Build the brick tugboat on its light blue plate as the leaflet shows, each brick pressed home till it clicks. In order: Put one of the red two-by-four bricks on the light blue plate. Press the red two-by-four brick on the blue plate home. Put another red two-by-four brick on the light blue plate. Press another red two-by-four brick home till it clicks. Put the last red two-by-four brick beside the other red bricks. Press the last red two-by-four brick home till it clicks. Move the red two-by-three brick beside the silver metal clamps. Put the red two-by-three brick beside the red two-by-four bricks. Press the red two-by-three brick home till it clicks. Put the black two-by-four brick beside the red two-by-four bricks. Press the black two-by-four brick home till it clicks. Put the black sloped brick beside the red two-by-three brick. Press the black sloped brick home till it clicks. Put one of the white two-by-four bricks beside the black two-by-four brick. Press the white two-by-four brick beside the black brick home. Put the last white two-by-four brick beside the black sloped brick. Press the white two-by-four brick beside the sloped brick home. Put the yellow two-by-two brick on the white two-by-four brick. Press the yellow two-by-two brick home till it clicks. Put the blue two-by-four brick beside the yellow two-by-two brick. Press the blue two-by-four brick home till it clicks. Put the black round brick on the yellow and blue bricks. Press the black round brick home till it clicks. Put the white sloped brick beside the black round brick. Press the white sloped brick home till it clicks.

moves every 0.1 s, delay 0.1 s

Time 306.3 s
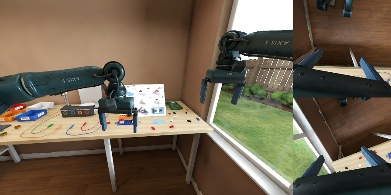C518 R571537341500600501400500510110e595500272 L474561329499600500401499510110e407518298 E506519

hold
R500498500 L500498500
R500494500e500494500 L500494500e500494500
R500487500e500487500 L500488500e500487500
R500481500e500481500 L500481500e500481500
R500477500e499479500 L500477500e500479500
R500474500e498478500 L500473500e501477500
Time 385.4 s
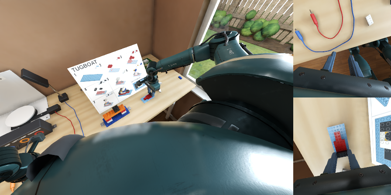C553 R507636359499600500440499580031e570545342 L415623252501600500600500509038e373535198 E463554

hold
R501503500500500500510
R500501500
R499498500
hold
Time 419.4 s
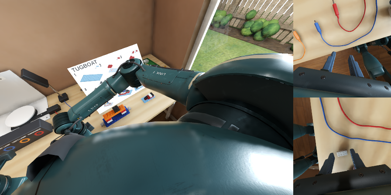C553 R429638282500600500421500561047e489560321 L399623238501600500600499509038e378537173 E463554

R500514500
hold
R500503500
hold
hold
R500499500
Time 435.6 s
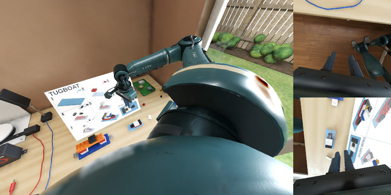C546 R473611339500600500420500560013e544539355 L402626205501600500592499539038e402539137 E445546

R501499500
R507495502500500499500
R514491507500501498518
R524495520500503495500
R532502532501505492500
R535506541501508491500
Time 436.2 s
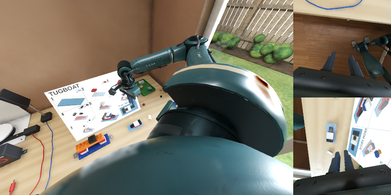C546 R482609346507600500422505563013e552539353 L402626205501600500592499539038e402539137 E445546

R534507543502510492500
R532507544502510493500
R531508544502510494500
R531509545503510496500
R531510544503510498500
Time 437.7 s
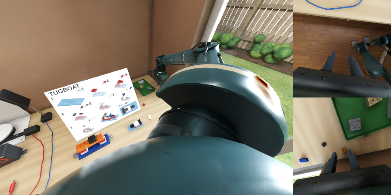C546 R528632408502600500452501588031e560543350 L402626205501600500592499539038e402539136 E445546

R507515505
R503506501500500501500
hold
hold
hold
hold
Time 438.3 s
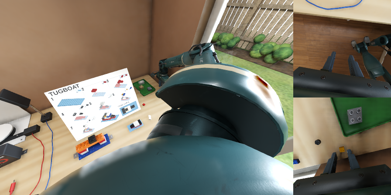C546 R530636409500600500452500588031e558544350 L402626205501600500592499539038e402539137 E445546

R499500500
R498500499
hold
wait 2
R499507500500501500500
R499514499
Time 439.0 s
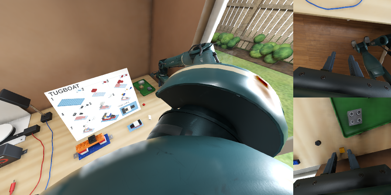C546 R529636409500600500452500588031e558544351 L402626205501600500592499539038e402539137 E445546

R499519499500501500500
R500518500
R500512500
hold
hold
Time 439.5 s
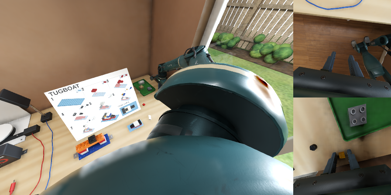C546 R529644409500600500454500589031e554547352 L402626205501600500592499539038e402539137 E445546

hold
R501499500
R501496500
R500495500500500500500
hold
hold
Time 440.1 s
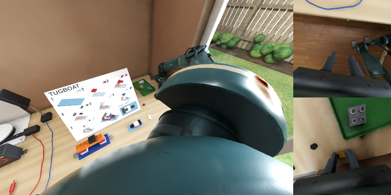C546 R529642409500600500454500589031e555546351 L402626205501600500592499539038e402539137 E445546

hold
R501500500500500500469
hold
hold
hold
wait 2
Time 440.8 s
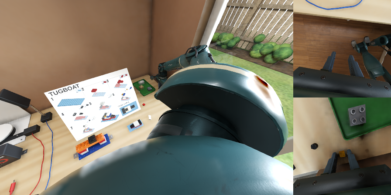C546 R529642409500600500454500589021e555546351 L402626205501600500592499539038e402539137 E445546

hold
hold
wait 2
R499489500
R497478498
R490470491
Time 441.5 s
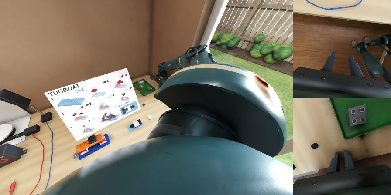C546 R529640409500600500454500589015e558544350 L402626205501600500592499539038e402539136 E445546

R482469484
R474472477
R469479472
R467487470
R467493471499500500500
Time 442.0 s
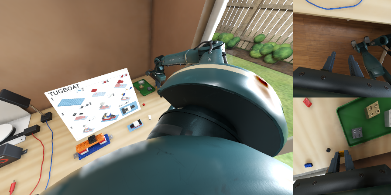C546 R517626398500600501454499589015e565541347 L402626205501600500592499539038e402539137 E445546

R472499476
R479504481
R489505489
hold
hold
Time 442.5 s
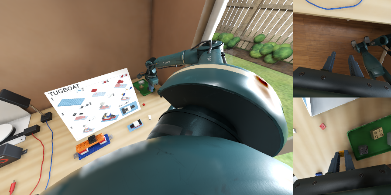C546 R507626389500600500454500589015e563541348 L402626205501600500592499539038e402539137 E445546

hold
hold
hold
R501500501
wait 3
B500502497
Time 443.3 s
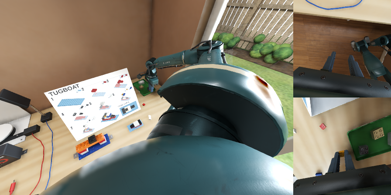C546 R507626389500600500453500589015e563541348 L402626205501600500592499539038e402539137 E445546

B498508490
B496516480
B495524471
B494529464
B494532460
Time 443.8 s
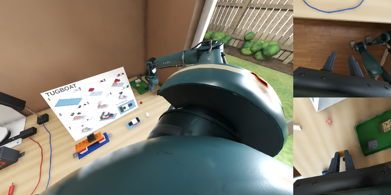C546 R507626389500600500454500589015e563541348 L402626205501600500592500539038e402539137 E445546

B493533459
B494531462
B495526467
B496519476
B497511486
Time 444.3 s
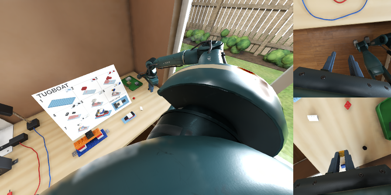C546 R507626389500600500454500589015e563541349 L402626205501600500592499539038e402539137 E445546

hold
hold
hold
hold
hold
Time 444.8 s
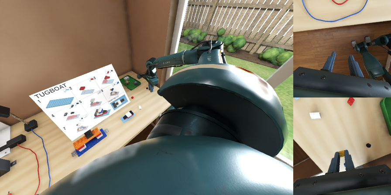C546 R507626389500600500453500589015e563541348 L402626205501600500592499539038e402539137 E445546

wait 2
E506502
E527507
E553513
E569516
E564515
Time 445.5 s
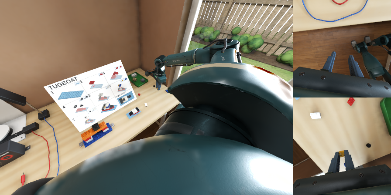C548 R533625386500600500468500595015e582540337 L399625222501600500597499524038e388538154 E454549

hold
hold
hold
hold
hold
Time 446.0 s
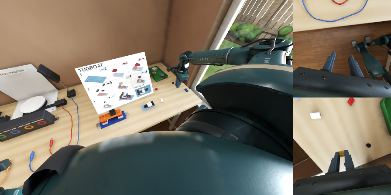C550 R555624380500600500483500598015e596539324 L399624237501600500600499510038e379538171 E462551

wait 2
R488499492499498501500
R474497484497497502500
R462496476495495503500
R455496472494494503500
R451497469494494504500
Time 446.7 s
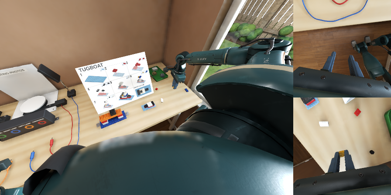C550 R544623373497600495477504597015e594540327 L399624237501600500600499510038e379538172 E462551

R450499468494494504500
R450501468494494504500
R450504469494493503500e476502518
R452509470494493503500
R456514473494494503500
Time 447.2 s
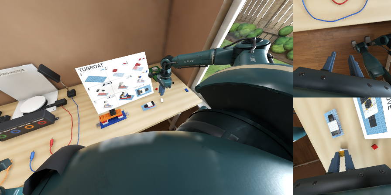C550 R518624356493598484465512593015e583542335 L399624237501600500600500510038e379538171 E462551

R468521478495496502500
R480524487497497502500
R491517494
hold
R501500501500500500500
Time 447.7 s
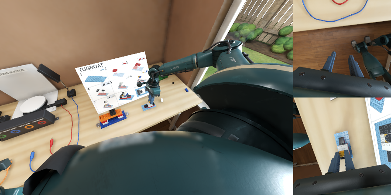C550 R505633348491597478459517590015e575546339 L399624237501600500600499510038e379538171 E462551

R501500501
hold
hold
R501501501500498500500
R501503503500496500500
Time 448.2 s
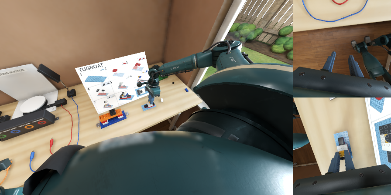C550 R506633349491597478459517590015e574546339 L399624237501600500600499510038e379538171 E462551

R501505503
R500506501
R500504500
hold
hold
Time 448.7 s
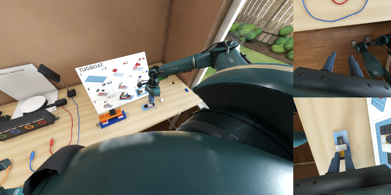C550 R506634350492597477456517588015e574547339 L399624237501600500600499510038e379538172 E462551

R500502500503500498500
R500501500505501496500
R499500499504501497500
R499500498
R499500498502500501500
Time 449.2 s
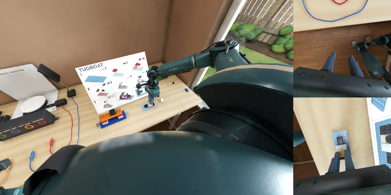C550 R506634349495598482458514589015e573546340 L399624237501600500600499510038e379538171 E462551

R500500499502500501500
R500500499502500501500
R499500499
R499501499501500500500
R499503499
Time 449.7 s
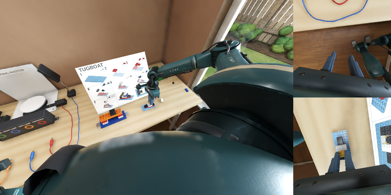C550 R505634349494599485458511590015e574546339 L399624237501600500600499510038e379538171 E462551

R499504499504500498500
R499506499508501496500
R499507499510501496500
R500507499509500497500
R500507499505500498500
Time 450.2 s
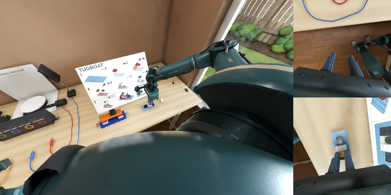C550 R505635349499600497459502591015e572546340 L399624237501600500600499510038e379538172 E462551

hold
R500506499
hold
R500506499500500500510
R500503499500500500507
R499499501500500500507
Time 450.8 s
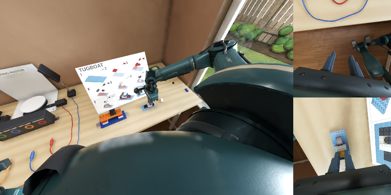C550 R505636348500600500459500591022e572546340 L399624237501600500600499510038e379538172 E462551

hold
R500497500
R500494500
R500490500
R500492500
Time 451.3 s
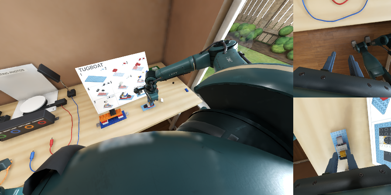C550 R505633348500600500459500591025e572545340 L399624237501600500600499510038e379538171 E462551

hold
hold
R500501501499500500475
hold
R500500500500500500500
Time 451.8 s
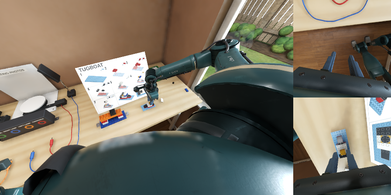C550 R505632348500600500459500591020e573545340 L399624237501600500600499510038e379538171 E462551

hold
hold
hold
R500501500
R500506500
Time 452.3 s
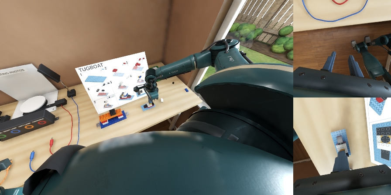C550 R505632348500600500459500591000e573545340 L399624237501600500600499510038e379538171 E462551

R500511500
R500512500499500501500
R500514500498500502500
R500515500500500499500
R500515500503500497500
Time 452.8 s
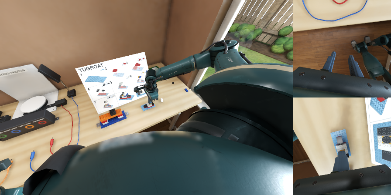C550 R505634349499600499459500591000e572546341 L399625237500600500600500510038e378538172 E462551

R500516500501500498500
R500516500498500501500
hold
hold
R500508500e498499501
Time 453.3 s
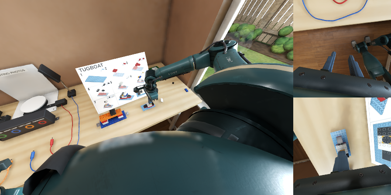C550 R505633349500600500459500591000e572546341 L399625237500600500600500510038e378538172 E462551

R501499500
R504489502
R510480505
R523480512500501501500
R536486518500502500540
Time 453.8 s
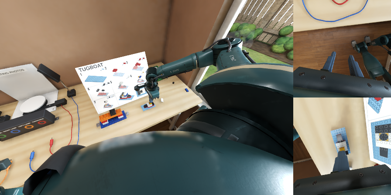C550 R508628350500600500459500591000e578543338 L399624237501600500600499510038e379538172 E462551

R544492522500502500500
R546496523500502500500
R547499523500502500500
R547501523500502500500
R547502523500502500500
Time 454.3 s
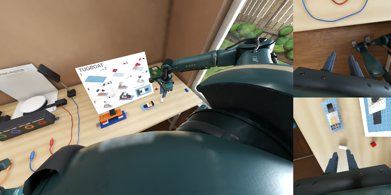C550 R531625361500600500462500593034e593540327 L399624237501600500600499510038e379538171 E462551

R548504523500502499500
R547505523500502499500
R547505523501502500500
R547506523501502500500
R547508523500503500500
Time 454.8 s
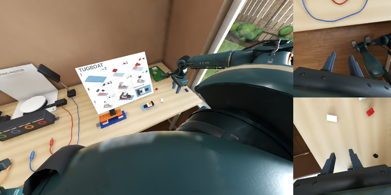C550 R556627373500600500466500594040e600539321 L399624237501600500600499510038e379538171 E462551

R544510522
R543511521500502499500
R535513517
R525514512501501499500
R513510507501501500500
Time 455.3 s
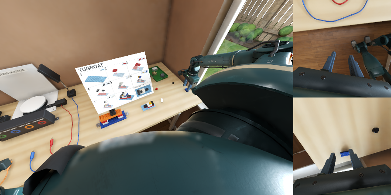C550 R576633384500600500469500595040e598540323 L399624237501600500600499510038e379538171 E462551

hold
hold
hold
hold
R500507501500501500500
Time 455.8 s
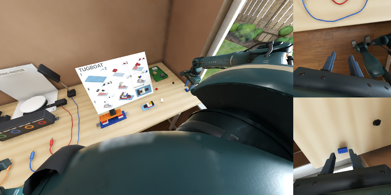C550 R578635385500600500470500595040e598541323 L399624237501600500600499510038e379538171 E462551

R499515502499502500500
R499520501e489504511
R499518501
R500510501501500500500
hold
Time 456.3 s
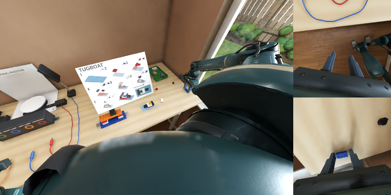C550 R578642386500600500471500596040e594543327 L399624237501600500600499510038e379538172 E462551

R501503499
hold
R501502499
R501499500
R501496500
R500495500
